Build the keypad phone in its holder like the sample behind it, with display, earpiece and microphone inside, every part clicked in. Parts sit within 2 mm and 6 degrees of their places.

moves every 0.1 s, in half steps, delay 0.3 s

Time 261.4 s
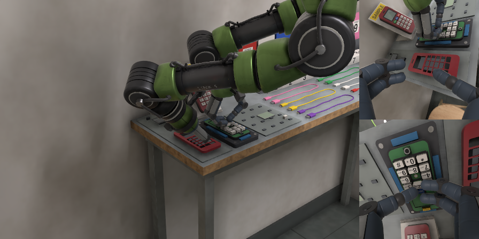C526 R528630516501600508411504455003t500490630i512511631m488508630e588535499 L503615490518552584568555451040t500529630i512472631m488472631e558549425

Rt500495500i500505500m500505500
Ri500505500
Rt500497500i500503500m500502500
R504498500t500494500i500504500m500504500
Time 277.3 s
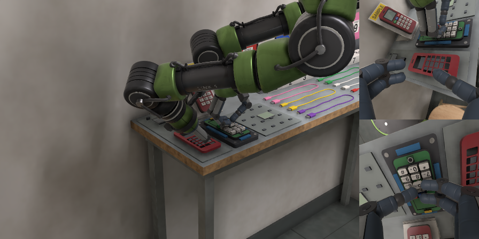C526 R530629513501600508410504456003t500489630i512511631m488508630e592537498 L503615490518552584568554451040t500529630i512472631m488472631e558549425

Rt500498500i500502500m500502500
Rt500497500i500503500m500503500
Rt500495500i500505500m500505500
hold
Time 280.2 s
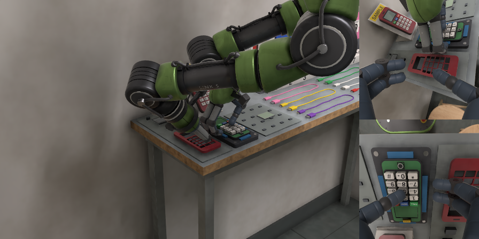C526 R526631507501600502425502433040t500471626i512528631m488528631e587534495 L503615490518552584568555451040t500529630i512472631m488472631e558549426

R500502498t500499507
R502484498494504506500t500498507i500501500m500501500
R510480506496522510500t500498506
R522484516498548514500
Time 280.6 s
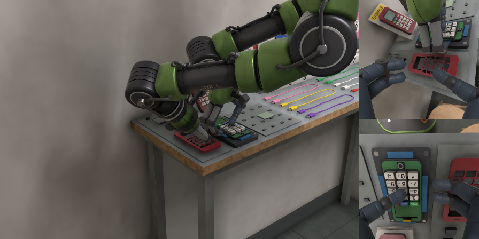C526 R526631507502600502425503434040t500471627i512528631m488528631e586533495 L503615490518552584568555451040t500529630i512472631m488472631e558549426

R534486524500574516500t500499500
R542488530498592516500t500501497
R544492534496602514500t500501496
R542494536494604512500
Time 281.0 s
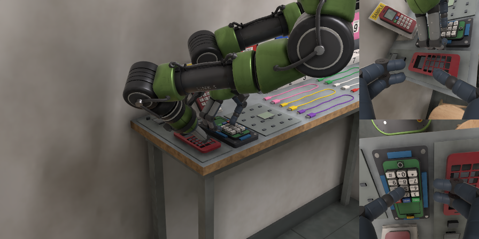C526 R527628509497600501415498447043t500469634i512529631m488529631e595539497 L502616490518552584568554451040t500529630i512472631m488472631e558549425

R540498536490604510500t500500498
R542498536490604508500
R542498536488606508500
R542498536488606506500
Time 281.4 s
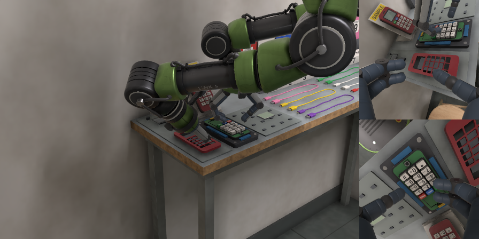C526 R533627514490599503401490497042t500470630i512529631m488529631e602542501 L503615490518552584568555451040t500529630i512472631m488472631e558549425

R542500536486606506500
R542502536486604504500
R542502536486604504500
R542502536486604502500
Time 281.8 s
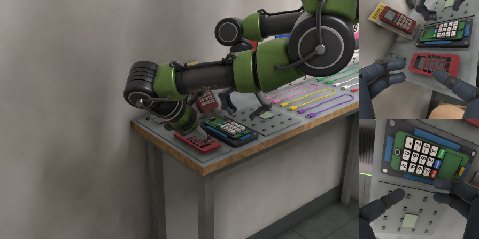C526 R540627520487599504419487558042t500470629i512529631m488529631e612545504 L503615490518552584568555451040t500529630i512472631m488472631e558549425

R542504536486606500500
R542504536486606498500
R540506536486606498500
R540508536488604496500
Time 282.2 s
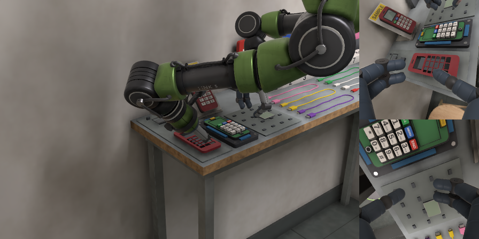C526 R547627527488599503470493595042t500470629i512529631m488529631e623548504 L503615490518552584568555451040t500529630i512472631m488472631e558549425

R538510534490604492500
R538512532490602490500
R530512526492584490500
R522510518496562492500
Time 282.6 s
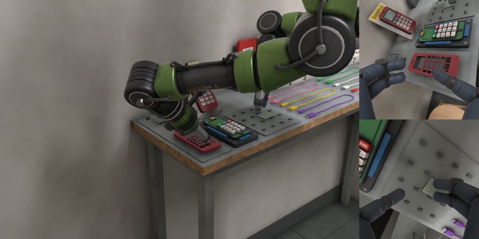C526 R554628533491600502533501594042t500470629i512529631m488529631e632549501 L503615490518552584568555451040t500529630i512472631m488472631e558549425

R512506508498534494500
hold
R502500500
hold
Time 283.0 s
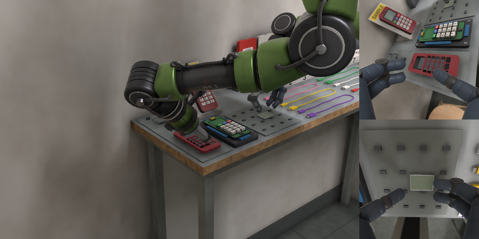C526 R559630538498600499577502564042t500470629i512529631m488529631e637550497 L503615490518552584568555451040t500529630i512472631m488472631e558549426

hold
R502510500
R502520500502502500500
R502526500
R500522500
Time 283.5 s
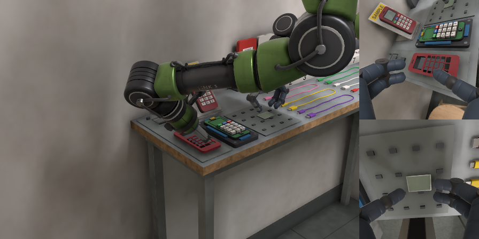C526 R560631539499600499581501559042t500470629i512529631m488529631e638550497 L503615490518552584568555451040t500529630i512472631m488472631e558549425

R500514500
R500508500
hold
hold
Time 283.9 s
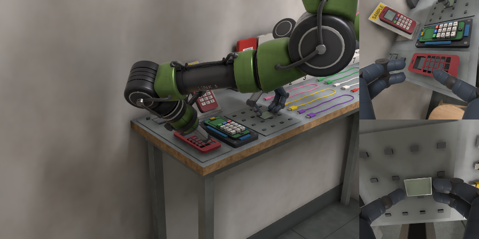C526 R560635539499600500581501558042t500470629i512529631m488529631e637550497 L503615490518552584568555451040t500529630i512472631m488472631e558549426

hold
Rt500508500i500491500m500491500
Rt500501499i500499499m500499499
Rt500503499i500498499m500498499
R502500498t500502499i500498499m500498499
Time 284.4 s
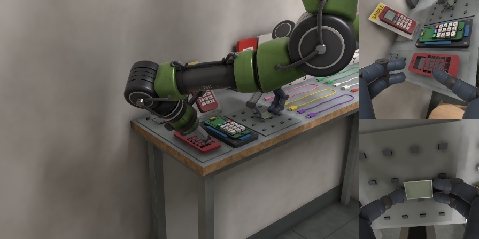C526 R559636539499600500581501558042t500470629i512529631m488529631e636549498 L503615490518552584568555451040t500529630i512472631m488472631e558549425

hold
R502498498t500502500
R502496498
hold
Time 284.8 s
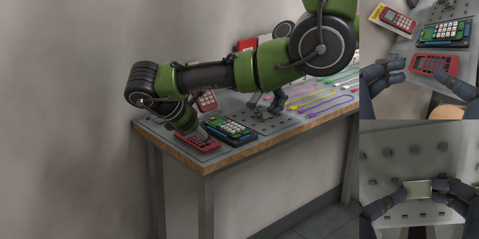C526 R559636539499600500581501558033t500475629i512524630m488524630e636549498 L503615490518552584568555451040t500529630i512472631m488472631e558549426

R502496500
R502494500
R502492500
R502490498
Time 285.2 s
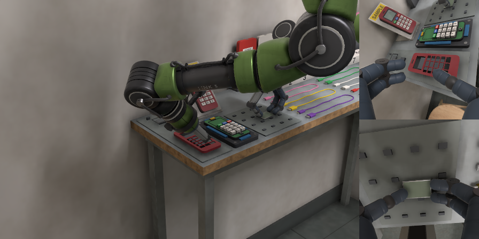C526 R560635539499600500581501558033t500475629i512524630m488524630e637549498 L503615490518552584568555451040t500529630i512472631m488472631e558549426

R494484496
R484476492
R468468486
R452464478
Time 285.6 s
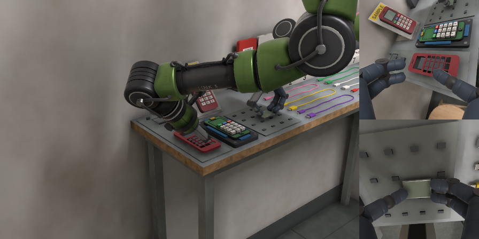C526 R560634539499600500581501558033t500475629i512524630m488524630e637550497 L503615490518552584568555451040t500529630i512472631m488472631e558549426

R440466472500498500500
R434472468
R432480466
R430486466
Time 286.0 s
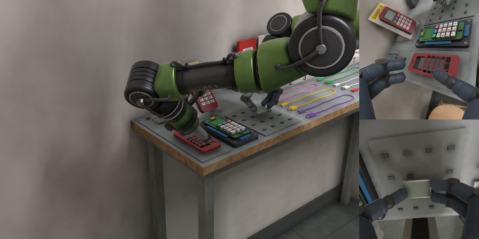C526 R552628536499600500581501559033t500475629i512524630m488524630e635549498 L503615490518552584568555451040t500529630i512472631m488472631e558549426

R430492466
R430496466
R430502466498498502500
R430508466
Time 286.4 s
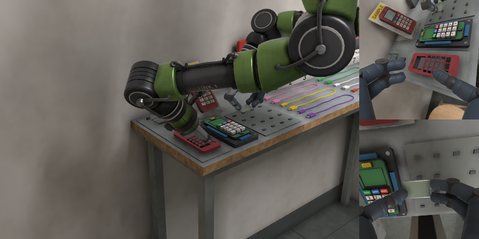C526 R540626530500600500581500559033t500475629i512524630m488524630e628549501 L503615490518552584568555451040t500529630i512472631m488472631e558549425

R440514470
R454514478
R474512486
hold
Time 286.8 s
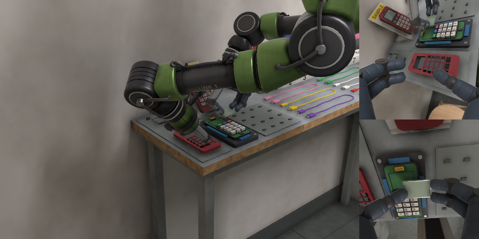C526 R529627525499600499580501560033t500474629i512524630m488524630e621548503 L503615490518552584568555451040t500529630i512472631m488472631e558549425

hold
R500498500
hold
hold
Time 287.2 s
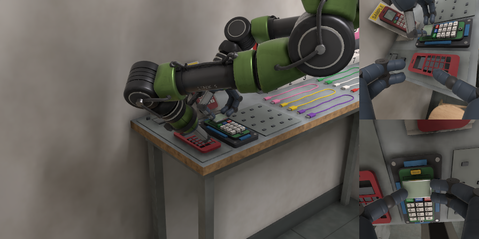C526 R524629522499600499580501560033t500474629i512524630m488524630e615546505 L503615490518552584568555451040t500529630i512472631m488472631e558549425

R502506500
R502512502498498502500
R502512502
R502510502t500502499i500499500m500499500
Rt500501500i500499500
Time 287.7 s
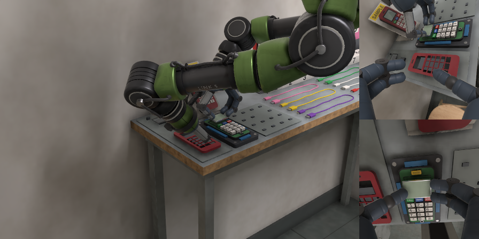C526 R523629523499600499580501560033t500474629i512524630m488524630e615546505 L503615490518552584568555451040t500529630i512472631m488472631e558549425

Rt500499500i500501500m500501500
Rt500497500i500502500m500502500
Rt500496500i500504500m500504500
Rt500496500i500505500m500505500
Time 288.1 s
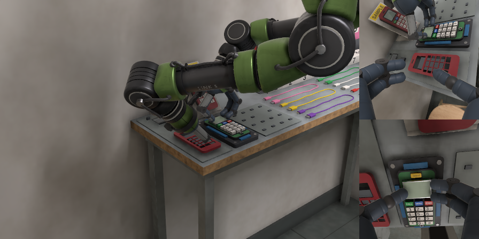C526 R523631523498600498580502561033t500475629i512524630m488524630e614546505 L503615490518552584568555451040t500529630i512472631m488472631e558549425

Rt500497500
hold
R502498498
R502492498
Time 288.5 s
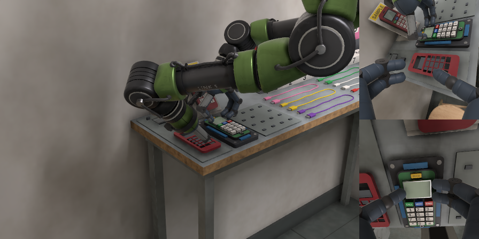C526 R523631523498600498580502561040t500471629i512528631m488528630e614546505 L503615490518552584568555451040t500529630i512472631m488472631e558549425

R502486498
R502478500
R502476500
R502482500
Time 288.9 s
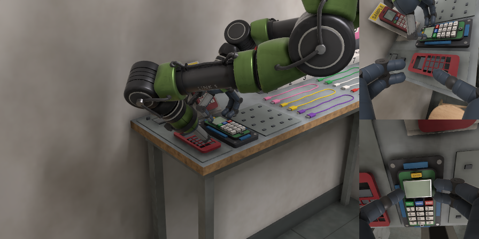C526 R523630523498600498580502561043t500469629i512530631m488530630e614546505 L503615490518552584568555451040t500529630i512472631m488472631e558549425

R502490500
hold
hold
Rt500504500i500496500m500496500
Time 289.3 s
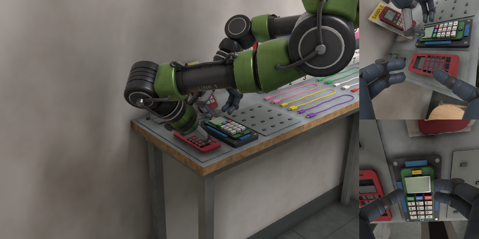C526 R523627523498600498580502561044t500469629i512530631m488530630e616546505 L503615490518552584568555451040t500529630i512472631m488472631e558549425

Rt500508500i500493500m500493500
Rt500508497i500494498m500494498
Rt500502500i500498500m500498500
Rt500504501i500496501m500496501
Ri500496501m500496501
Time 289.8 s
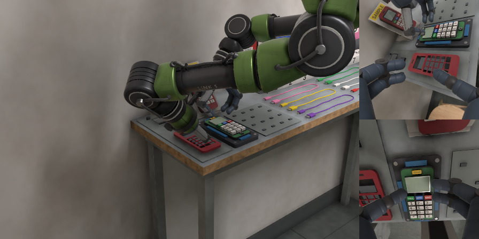C526 R523627523498600498580502561034t500474629i512525630m488525630e616546505 L503615490518552584568555451040t500529630i512472631m488472631e558549425

Rt500502500i500498500m500498500
Rt500513492i500489495m500490495
R502502498t500501500i500499500m500499500
R502512498502500498500t500506498i500495499m500495499
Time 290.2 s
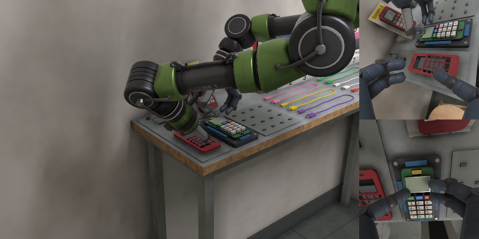C526 R523627523498600498580502561025t500479629i512521631m488521631e616546505 L503615490518552584568555451040t500529630i512472631m488472631e558549425

R500522496504502496500t500494504i500503502m500503502
R500524498
R502520498
R502518500
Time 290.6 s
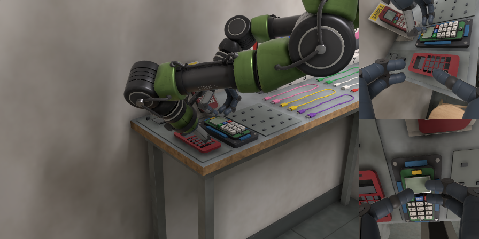C526 R523628523499600499580502561015t500485627i512516629m488517629e615546505 L503615490518552584568555451040t500529630i512472631m488472631e558549425

R504518498
R504520498
R506524500t500498502i500501501m500500501
R506524500t500497503
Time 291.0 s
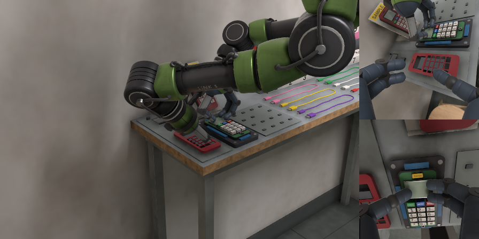C526 R523631523500600500580500560021t500481628i512519630m488519630e613546505 L503615490518552584568555451040t500529630i512472631m488472631e558549425

hold
Rt500496504m500500502
Rt500495504i500501502
Rt500495505
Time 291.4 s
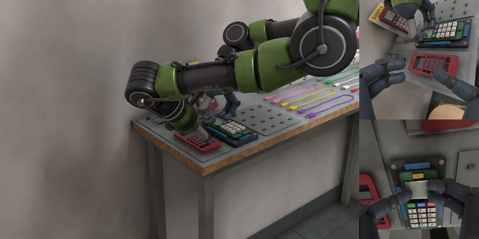C526 R523632522499600500580501560021t500482627i512519630m488520629e613545505 L503615490518552584568555451040t500529630i512472631m488472631e558549426

R506520500t500492505i500504502m500503502
R506512500t500491506m500503503
R508502500t500487506i500507503m500506503
R506496500t500486506i500508503m500507503
R506490500t500485505i500507502m500507502
R504482498t500482502i500510500m500510500
R504472498t500496498i500505499
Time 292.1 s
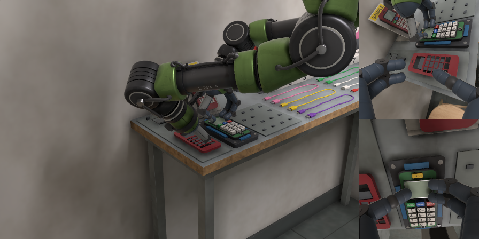C526 R523631523499600500580500560027t500479629i512523631m488522631e613546505 L503615490518552584568555451040t500529630i512472631m488472631e558549426

R504476498t500502497i500502499m500503499
Rt500506498i500499499m500499499
hold
Rt500502499
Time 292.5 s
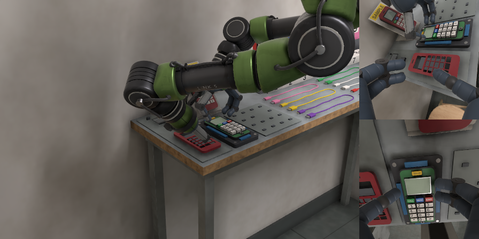C526 R523628523500600500580500560051t500464631i512531632m488532632e615546505 L503615490518552584568554451040t500529630i512472631m488472631e558549425

hold
hold
Lt500506505i500495505m500494505
R502498498 Lt500520514i500481514m500480514
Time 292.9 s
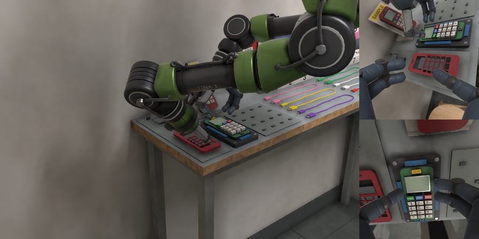C526 R524627523500600500580500560045t500469630i512531631m488530631e615546504 L503615490518552584568555451040t500529630i512472631m488472631e558549425

Lt500535516i500465516m500465516
Lt500535510i500462509m500462509
Lt500522503i500475502
Lt500512499i500489499
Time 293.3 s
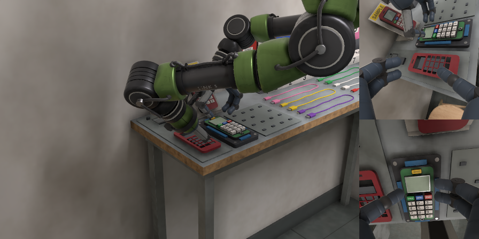C526 R523627523500600500580500560044t500469629i512531631m488530631e615546504 L503615490518552584568555451067t500543640i512459641m488458641e558549425

hold
Lt500503499
R504496500502496500500
R516482504510480506500
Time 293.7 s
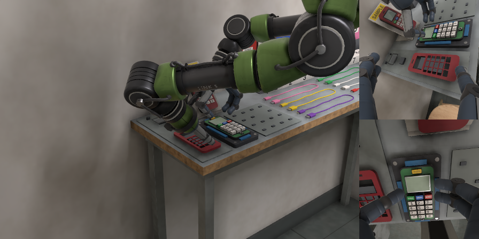C526 R523627523500600500580500560044t500469629i512531631m488530631e615546504 L503615490518552584568555451126t500573646i512427647m488426647e558549425

R532466512520460512500
R556454522530438522500
R576452530536422528500
R592460536536414536500
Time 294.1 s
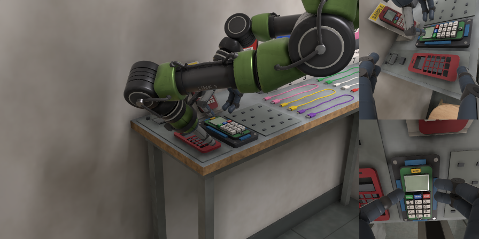C526 R524626523498600503576499565044t500469629i512530631m488530631e616546504 L503615490518552584568554451126t500575646i512426647m488426647e558549425

R598468540532410540500
R600478544526410544500
R600484546520410548500
R598492546514410550500
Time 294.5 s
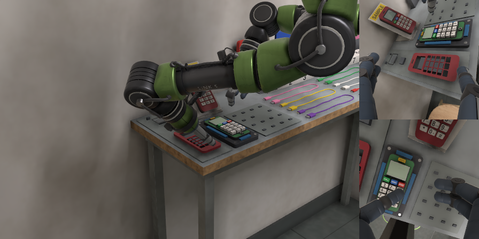C526 R537618529475595518540494591044t500469629i512530631m488530631e632549499 L503615490518552584568555451126t500575646i512426647m488426647e558549425

R594496544508414550500
R580500536502430542500
R558502528498448530500
R534502516498470516500
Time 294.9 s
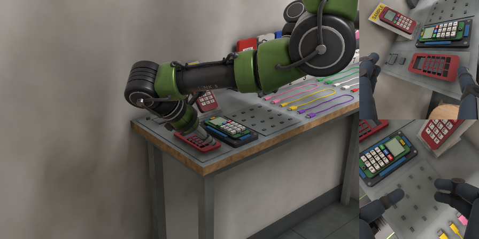C526 R553615537442581505489486598044t500469629i512530631m488530631e643549492 L503615490518552584568555451126t500575646i512426647m488426647e558549426

hold
hold
hold
R502498498500500500500
